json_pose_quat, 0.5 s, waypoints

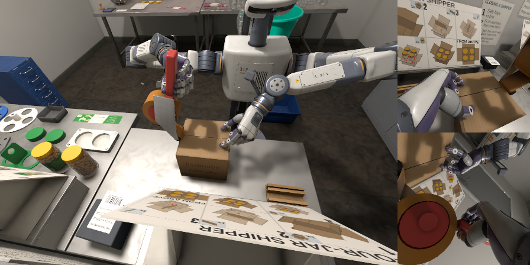R 509 -261 345, 99 -11 2, 11 99 -11, 17, tips 14 30 124, 21 60 124, 4 63 124, -12 64 122, -29 63 109. L 499 -111 161, 2 -71 -70, -100 -1 -2, 36, tips 17 -12 124, 16 -82 125, 6 -43 73, -10 -41 65, -21 -39 59. Base. Camera 882 -111 635, -63 -14 -76, -16 99 -5
{"right": {"position": [0.509, -0.261, 0.345], "rotation": [0.711, -0.001, 0.699, -0.077], "gripper": 0.017, "thumb": [0.014, 0.030, 0.124], "index": [0.021, 0.060, 0.124], "middle": [0.004, 0.063, 0.124], "ring": [-0.012, 0.064, 0.122], "little": [-0.029, 0.063, 0.109]}, "left": {"position": [0.499, -0.111, 0.161], "rotation": [0.265, 0.653, -0.653, 0.278], "gripper": 0.036, "thumb": [0.017, -0.012, 0.124], "index": [0.016, -0.082, 0.125], "middle": [0.006, -0.043, 0.073], "ring": [-0.010, -0.041, 0.065], "little": [-0.021, -0.039, 0.059]}, "base": [0.000, 0.000, 0.000]}

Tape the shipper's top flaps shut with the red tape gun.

{"right": {"position": [0.511, -0.210, 0.345], "rotation": [0.715, -0.100, 0.674, -0.155], "gripper": 0.001, "thumb": [0.024, 0.064, 0.108], "index": [0.020, 0.049, 0.121], "middle": [0.004, 0.060, 0.124], "ring": [-0.012, 0.060, 0.121], "little": [-0.029, 0.058, 0.108]}, "left": {"position": [0.501, -0.110, 0.159], "rotation": [0.264, 0.654, -0.654, 0.273], "gripper": 0.038, "thumb": [0.015, -0.012, 0.125], "index": [0.015, -0.082, 0.126]}}
